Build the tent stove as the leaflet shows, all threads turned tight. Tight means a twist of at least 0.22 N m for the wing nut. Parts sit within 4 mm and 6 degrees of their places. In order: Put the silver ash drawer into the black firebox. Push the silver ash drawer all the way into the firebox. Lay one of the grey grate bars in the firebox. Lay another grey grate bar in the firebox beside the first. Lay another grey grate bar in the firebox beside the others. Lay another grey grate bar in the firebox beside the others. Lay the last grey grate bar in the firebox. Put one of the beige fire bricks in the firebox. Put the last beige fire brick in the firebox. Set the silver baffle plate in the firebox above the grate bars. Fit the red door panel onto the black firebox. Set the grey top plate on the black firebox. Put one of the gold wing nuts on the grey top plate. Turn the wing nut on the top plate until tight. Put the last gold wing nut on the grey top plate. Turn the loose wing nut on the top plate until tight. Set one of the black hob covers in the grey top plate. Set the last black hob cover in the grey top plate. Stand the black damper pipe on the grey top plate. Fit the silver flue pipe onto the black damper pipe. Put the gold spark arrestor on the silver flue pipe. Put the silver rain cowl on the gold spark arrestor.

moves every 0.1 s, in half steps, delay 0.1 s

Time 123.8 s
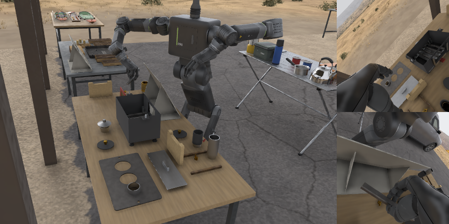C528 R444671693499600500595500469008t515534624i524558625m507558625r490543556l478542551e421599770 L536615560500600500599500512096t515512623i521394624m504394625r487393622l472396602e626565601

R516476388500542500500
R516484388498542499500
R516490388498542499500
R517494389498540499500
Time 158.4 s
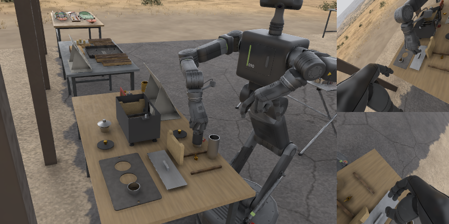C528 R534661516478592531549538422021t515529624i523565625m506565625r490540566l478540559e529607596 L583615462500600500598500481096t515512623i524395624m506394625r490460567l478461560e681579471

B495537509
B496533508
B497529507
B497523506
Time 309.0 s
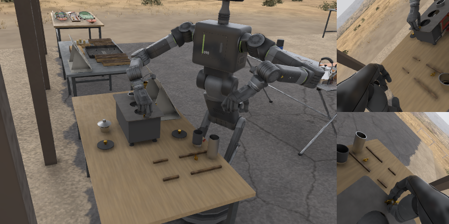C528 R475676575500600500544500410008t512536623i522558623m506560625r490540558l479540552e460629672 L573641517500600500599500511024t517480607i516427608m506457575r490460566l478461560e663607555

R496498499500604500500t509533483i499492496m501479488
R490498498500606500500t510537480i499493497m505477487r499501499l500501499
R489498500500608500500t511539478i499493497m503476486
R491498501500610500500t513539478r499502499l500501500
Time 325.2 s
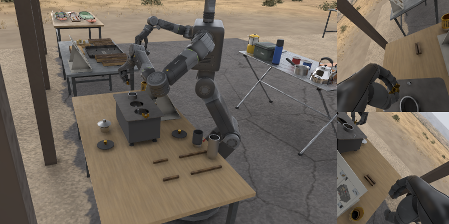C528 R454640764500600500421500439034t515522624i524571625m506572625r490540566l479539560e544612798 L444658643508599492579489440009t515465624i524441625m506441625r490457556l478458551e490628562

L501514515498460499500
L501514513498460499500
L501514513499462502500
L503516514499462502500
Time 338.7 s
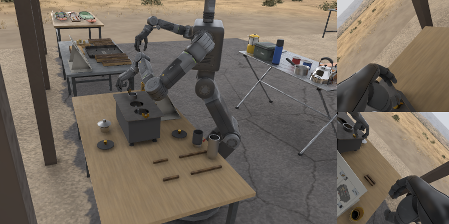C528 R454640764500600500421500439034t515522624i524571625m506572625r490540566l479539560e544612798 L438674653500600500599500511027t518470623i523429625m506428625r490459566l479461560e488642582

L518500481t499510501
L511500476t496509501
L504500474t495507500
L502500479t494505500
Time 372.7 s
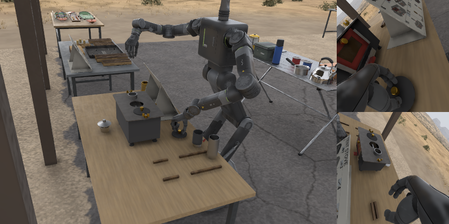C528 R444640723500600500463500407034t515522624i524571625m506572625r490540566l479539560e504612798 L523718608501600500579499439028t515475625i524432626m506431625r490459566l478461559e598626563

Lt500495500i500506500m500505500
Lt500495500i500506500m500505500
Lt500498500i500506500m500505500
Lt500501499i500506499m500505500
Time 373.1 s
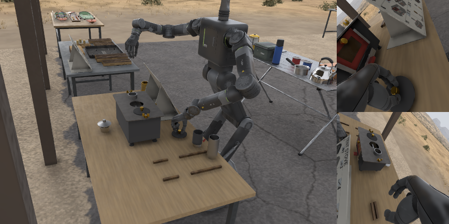C528 R444640723500600500463500407034t515522624i524571625m506572625r490540566l479539560e504612798 L523718608501600500579499439016t515469625i524439626m506437625r490459566l478461559e597626563

Li500501499m500505500
Lm500505500
Lt500495499i499503499m500501499
Lt501487498i499507499m500503498r500500498l501500498
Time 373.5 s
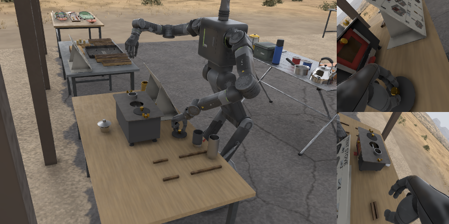C528 R444640723500600500463500407034t515522624i524571625m506572625r490540566l479539560e504612798 L523718608500600500579499439015t515472624i524441625m506442626r490459566l478461559e597626563

Lt501488498i499506499m500502498r500500497
L500496500t501488497i499506498m500504498l501500497
L500492500t501486495i498508497m500505497r500500497
L500482500t502485495m500506497r500500497l500500498
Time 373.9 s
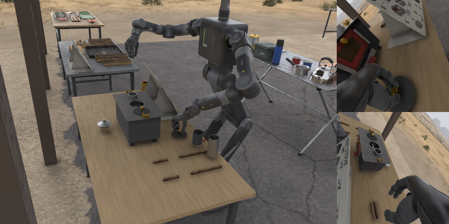C528 R444640723500600500463500407034t515522624i524571625m506572625r490540566l479539560e504612798 L523718608501600500579499439012t515469624i524442626m506441625r490460563l479460557e597626563

L500468500t502484495i498509497m500507497r500500497l500500498
L500458500t502483494i498510496r500500497l500500498
L500454500t502481493i498511495m499509496l500499498
L500464500t502480493i498512496r500499497l500499498
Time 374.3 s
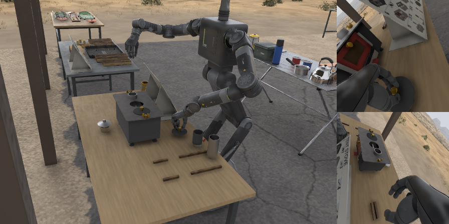C528 R444640723500600500463500407034t515522624i524571625m506572625r490540566l479539560e504612798 L523713608500600500579499439012t515468624i524442625m507441625r491460559l479460554e599624562

L501478498l500499498
Ll500499498
Lt503481493r499499499
hold
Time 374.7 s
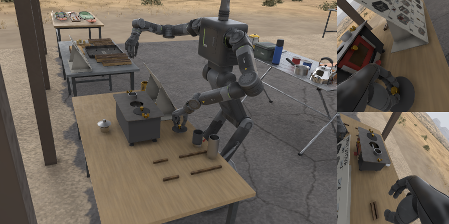C528 R444640723500600500463500407034t515522624i524571625m506572625r490540566l479539560e504612798 L523709608501600500579499439011t515468624i524442626m506442625r491459557l478459551e600622561

L499490502
L488460508502500501500i497512495r500499499
L475422516
L462394522
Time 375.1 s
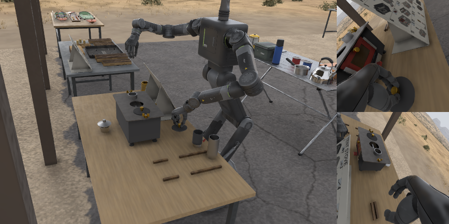C528 R444640723500600500463500407034t515522624i524571625m506572625r490540566l479539560e504612798 L521705609500600500579500439011t515468624i524442626m506442625r490458556l478459551e600622561

L459386523503500499500
L455384523
L450386524504500500500
L439392524e447478499
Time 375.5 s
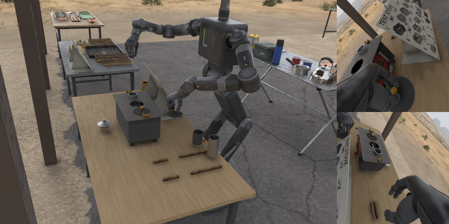C528 R444640723500600500463500407034t515522624i524571625m506572625r490540566l479539560e504612798 L513684613501600502579501439011t515468624i524442626m506442625r490457556l478459551e597617559

L429404522503500499500e432482504
L411420515503500499500e417488511
L398442510e408498520
L385464503502500501500e402502531
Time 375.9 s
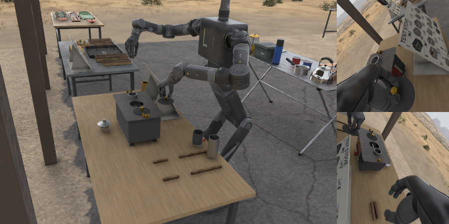C528 R444640723500600500463500407034t515522624i524571625m506572625r490540566l479539560e504612798 L498667617501600504579501439011t515468624i524442626m506442625r490457556l478459551e584614560

L380482499e401506539
L381496490e405506545
L384502489e407508552
L391500488e414504555
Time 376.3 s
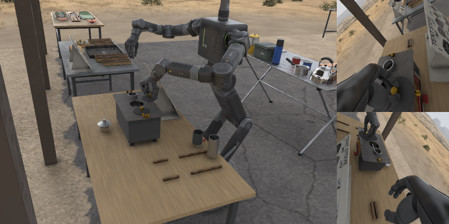C528 R444641723500600500463500407034t515522624i524571625m506572625r490540566l479539560e504612798 L474665616502600505579501439011t515468624i524442626m506442625r490457556l478459551e565615566

L406502489e423502554
L441500492e451500537
Le481500516
hold
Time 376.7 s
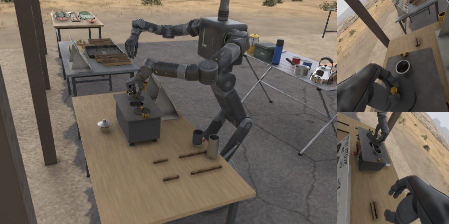C528 R443641723500600500463500407034t515522624i524571625m506572625r490540566l479539560e504612799 L458666615502600505579501439011t515468624i524442626m506442625r490457556l478459551e550615576

hold
Lt503481494i497513495m500507497
hold
hold
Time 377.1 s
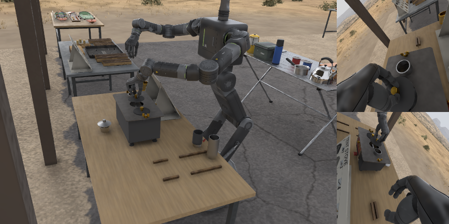C528 R444640723500600500463500407034t515522624i524571625m506572625r490540566l479539560e504612799 L458666614501600504579502439011t515468624i523442626m506442625r490457556l478459551e550615576

L503496499
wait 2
L507508498501500503500
L509520499
L509528499501500503500
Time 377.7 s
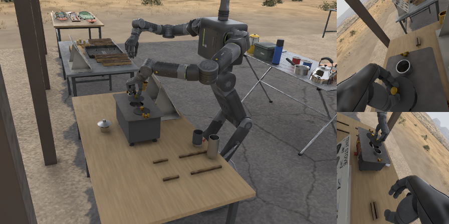C528 R444640723500600500463500407034t515522624i524571625m506572625r490540566l479539560e504612799 L458666614501600504579502439011t515468624i523442626m506442625r490457556l478459551e551616576

L505524498500500504500
L505520498501500503500
L504516500
hold
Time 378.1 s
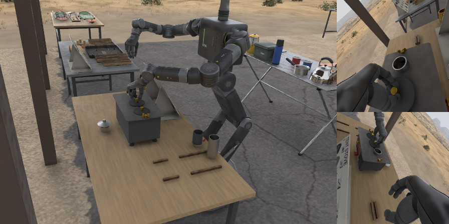C528 R444640723500600500463500407034t515522624i524571625m506572625r490540566l479539560e504612799 L459672614499600505579504439011t515468624i523442626m506442625r490457556l478459551e552619576

hold
hold
hold
hold
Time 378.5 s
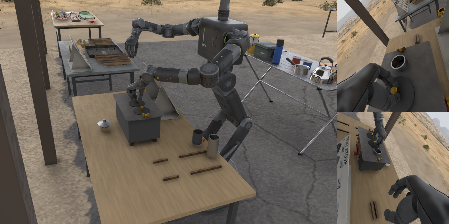C528 R444640723500600500463500407034t515522624i524571625m506572625r490540566l479539560e504612799 L459674614499600505579504439011t515468624i523442626m506442625r490457556l478459551e552620577

hold
L503494499
Lt502481494i498514494
hold
hold
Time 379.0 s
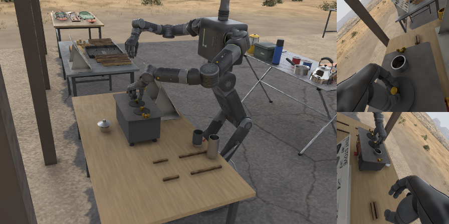C528 R444640723500600500463500407034t515522624i524571625m506572625r490540566l479539560e504612799 L459673614499600505579504439011t515468624i523442626m506442625r490457556l478459551e552620577

L503498499t502490498i499507498m500503499
Lt501500500i500499500m499500500
Lt500501500i499498500m500499500
L504496500t500501500i499498500m500498500
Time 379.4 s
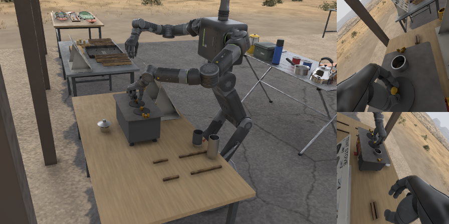C528 R444640723500600500463500407034t515522624i524571625m506572625r490540566l479539560e504612799 L459674614499600505579504439013t514469625i524442626m505441625r490457556l478459551e552620577

Lt500501500i499498500m500498500
Lt500502500i500498500m500497500
Lt501507500i500491500m500492500r500500503l500500502
Lt501506500m501492500r500501503l500501503
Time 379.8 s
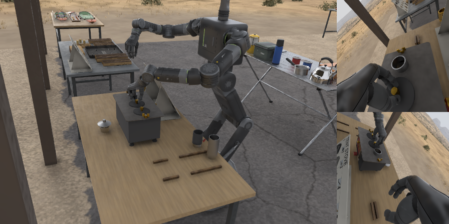C528 R444640723500600500463500407034t515522624i524571625m506572625r490540566l479539560e504612798 L459673614499600505579504439018t514471625i523439626m505439625r490457556l478459551e552620577

Lt500503500r500502507l501502506
Lr500500504
Lt500499500r500500504l500500503
Ll500500502
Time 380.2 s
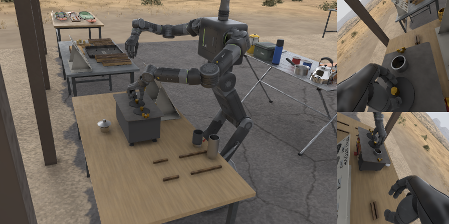C528 R444640723500600500463500407034t515522624i524571625m506572625r490540566l479539560e504612798 L459673614499600505579504439031t515477625i523431626m506431625r490459562l479461557e552620577

L503492499r500500502
L503480499r500500502
L503464499l500500501
L503454499r500501501
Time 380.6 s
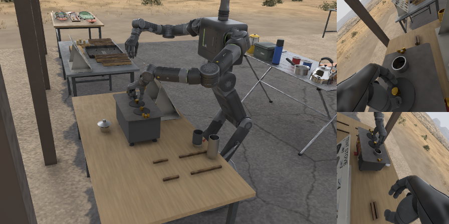C528 R444640723500600500463500407034t515522624i524571625m506572625r490540566l479539560e504612798 L459671614499600505579504439030t515476625i523431626m506431625r490459565l478461559e552619576

L503452499r500501501
L503458499e497476492
L501470498
L503484499
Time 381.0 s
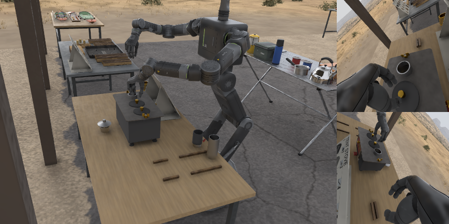C528 R444640723500600500463500407034t515522624i524571625m506572625r490540566l479539560e504612798 L459663614499600505579504439030t515476625i523431626m506431625r490460566l478461559e552615575

L503494499
hold
hold
L539502487500502500500t500505500i501495500m500495500
L578506477499504502500t500510500i501490500m500490500
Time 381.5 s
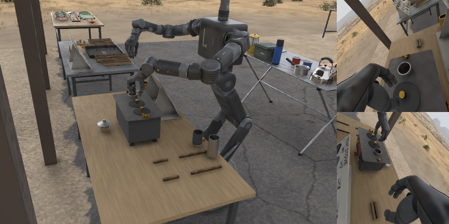C528 R444640723500600500463500407034t515522624i524571625m506572625r490540566l479539560e504612798 L459662614499600505579504439030t515476625i523431626m506431625r490460566l478461559e552614574

L608512465499504502500t500515500i500486500m500486500
L614514465500506500500t500517500i500484500m500484500
L613516462501508498500i500488500m500488500
L613520464501510498500e599490461
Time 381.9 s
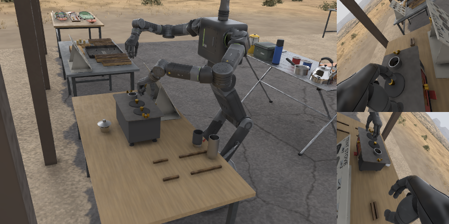C528 R444640723500600500463500407034t515522624i524571625m506572625r490540566l479539560e504612799 L476664609498600504577504437061t515491625i524415626m506415626r490460566l478461559e568615565

L611526464500512500500
L611530464498516499500
L607538462498520499500
L602544463498524499500
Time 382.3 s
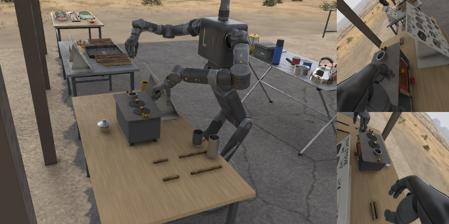C528 R444640723500600500463500407034t515522624i524571625m506572625r490540566l479539560e504612798 L498669602499600504572504431074t515497625i524409626m506409625r490460566l478461559e587613559

L601552462498526499500
L598554459498528499500
L596554456498528499500
L595550455498528499500
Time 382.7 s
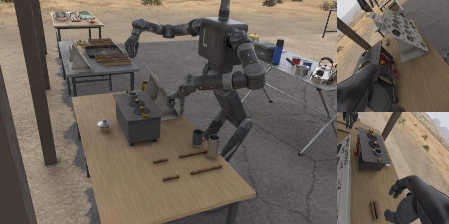C528 R444640723500600500463500407034t515522624i524571625m506572625r490540566l479539560e504612798 L518679595499600503559503420074t515497625i524409626m506409625r490460566l478461559e603612557

L599548455496526499500
L596544456498522499500
L593540459498520499500
L581532463498516499500
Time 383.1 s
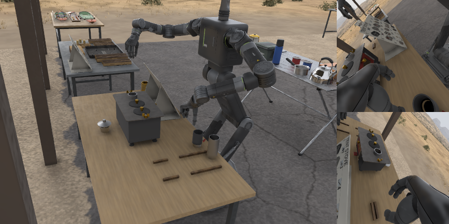C528 R444640723500600500463500407034t515522624i524571625m506572625r490540566l479539560e504612798 L536688586500600501545501411074t515497625i524409626m506409625r490460566l478461559e614608558

L550518476498510499500
L521506491
L502500501
hold
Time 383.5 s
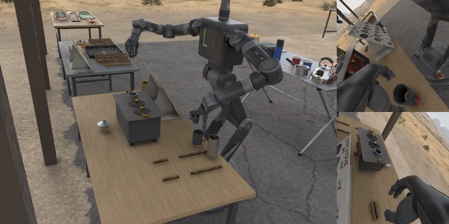C528 R444640723500600500463500407034t515522624i524571625m506572625r490540566l479539560e504612798 L548693581500600500538501407074t515497625i524409626m506409625r490460566l478461559e619605558

hold
hold
hold
L497500501
hold
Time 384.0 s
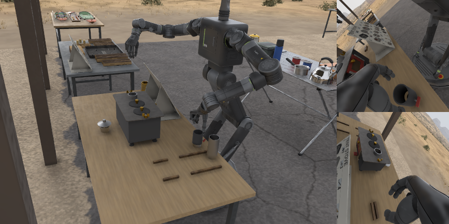C528 R444640723500600500463500407034t515522624i524571625m506572625r490540566l479539560e504612798 L547693582500600500538500407074t515497625i524409626m506409625r490460566l478461559e619605558

hold
hold
L498512499
L498526499
L498538499
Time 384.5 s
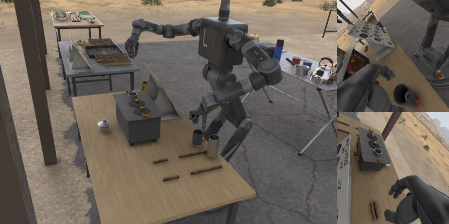C528 R444640723500600500463500407034t515522624i524571625m506572625r490540566l479539560e504612798 L547694582500600500538500408074t515497625i524409626m506409625r490460566l478461559e618606558

L498540499
L500540500
L500534500e485514501
L500528500
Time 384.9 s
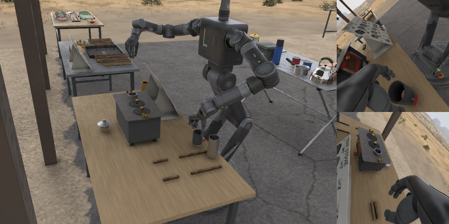C528 R444640723500600500463500407034t515522624i524571625m506572625r490540566l479539560e504612798 L546702582500600501538501407074t515497625i524409626m506409625r490460566l478461559e616611559

L500522500
L502514501
L502506501
hold
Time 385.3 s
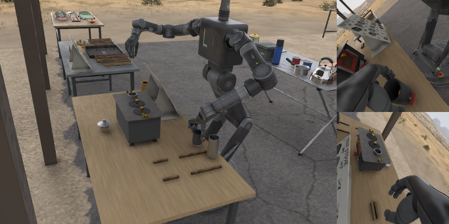C528 R444640723500600500463500407034t515522624i524571625m506572625r490540566l479539560e504612798 L546706582500600501538500407074t515497625i524409626m506409625r490460566l478461559e614613559

hold
hold
Lt500497500i500502500m500505500
hold
Lt500497500i500502500m500505500
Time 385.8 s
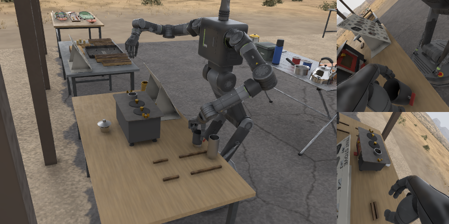C528 R444640723500600500463500407034t515522624i524571625m506572625r490540566l479539560e504612798 L547707582500600500538500407070t515496625i524410626m506412625r490460566l478461559e614613559

Lt500497500i500503500m500505500
Lt500497500m500505500
Lt500497500i500502500m500505500
Lt500497500i500503500m500505500
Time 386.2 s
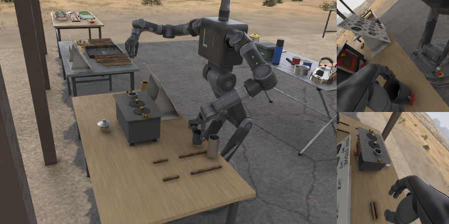C528 R444640723500600500463500407034t515522624i524571625m506572625r490540566l479539560e504612798 L547707582500600500538500407062t515493625i524413626m506418626r490460566l478461559e614613559

Lt500497500m500505500
Lt500497500i500503500m500505500
Lt500496500i500503500m500506500
Lt500501500i500504500m500500499
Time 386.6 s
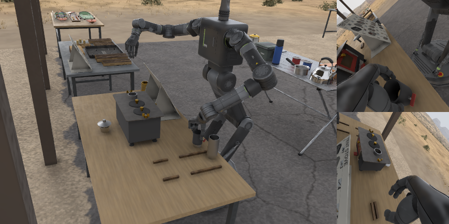C528 R444640723500600500463500407034t515522624i524571625m506572625r490540566l479539560e504612798 L547707582500600500538500407056t515490625i524416626m506423626r490460566l478461559e614613559

Li500504499
Li500505500
Li500505500
Li500505500
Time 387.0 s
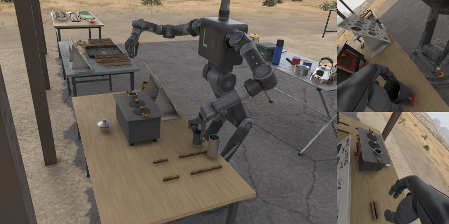C528 R444640723500600500463500407034t515522624i524571625m506572625r490540566l479539560e504612798 L547707581500600500538500407054t515491625i524422626m506422625r490460566l478461559e614613559

Li500506500
Lt500493499i500504499m500502500
Lt501480498i499508499m500508499r500500497l501500498
Lt502469495i498513497m500513497
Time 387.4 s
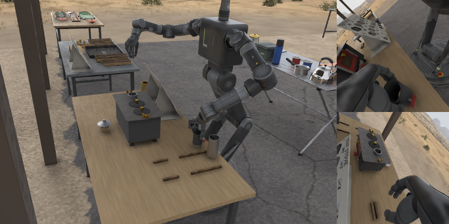C528 R444640723500600500463500407034t515522624i524571625m506572625r490540566l479539560e504612798 L547707582500600500538500407051t515490624i524425626m506423625r490460566l478461559e614613559

Lt503468494i498516496m499513496r500500497l501500497
L500496500t503467493i498519496m499516496r500500497
L500490500r500500497l500500498
L500478500r500500497l500500498
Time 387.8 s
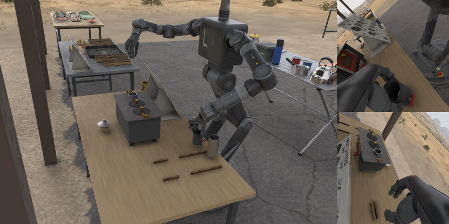C528 R444640723500600500463500407034t515522624i524571625m506572625r490540566l479539560e504612798 L547707581500600500538500407048t515488625i524426625m506425625r490460562l479460556e614613559

L500464500r500500497l500499498
L499456502
L499454502m500515495r500499498l500499498
L500462500
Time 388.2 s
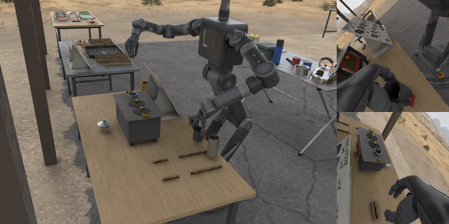C528 R444640723500600500463500407034t515522624i524571625m506572625r490540566l479539560e504612798 L547700581500600500538500407048t515488625i524426626m506425625r490460559l479459554e616610558

hold
Lt503466492r499499498l500499498
L499498502
hold
L496494505500498500500r500498499
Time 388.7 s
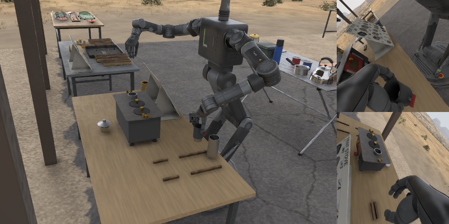C528 R444640723500600500463500407034t515522624i524571625m506572625r490540566l479539560e504612798 L546697581500600500538500408048t515488625i524426626m506425625r490459556l478458551e617607558

L479476526500488500500
L457456550500478500500
L440438567500470500500
L432434570500468500500
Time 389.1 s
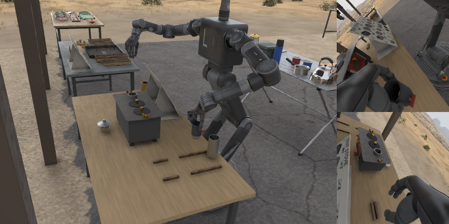C528 R444640723500600500463500407034t515522624i524571625m506572625r490540566l479539560e504612798 L543693586500600500544500410048t515488625i524426626m506425625r490457555l478458551e617607558

L426432570499468502500
L423430567500470500500
L422430562502472501500
L419430559502474501500e437512497
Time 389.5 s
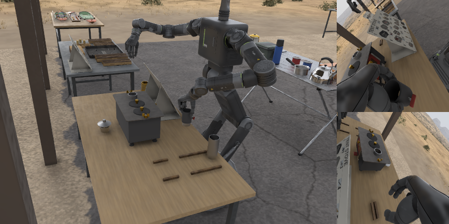C528 R444640723500600500463500407034t515522624i524571625m506572625r490540566l479539560e504612798 L528680599500600500562500421048t515488625i524426626m506425625r490457555l478458551e611608557

L416432555502474501500
L413432552500476500500
L411432547500478500500
L406434543500482500500
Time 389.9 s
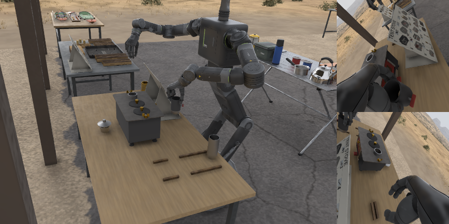C528 R444640723500600500463500407034t515522624i524571625m506572625r490540566l479539560e504612798 L512667610500600500574501433048t515488625i524426626m506425625r490457555l478458551e598611557

L403438540500484500500
L399442538500484500500
L398448536501484503500
L396452535501486503500
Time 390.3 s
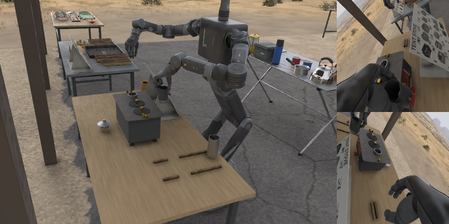C528 R444640723500600500463500407034t515522624i524571625m506572625r490540566l479539560e504612798 L493656617500600500581500442048t515488625i524426626m506425625r490457555l478458551e578613561

L394462536499486502500
L393470538500484500500e397484555
L393482542500482500500
L396492546499480502500
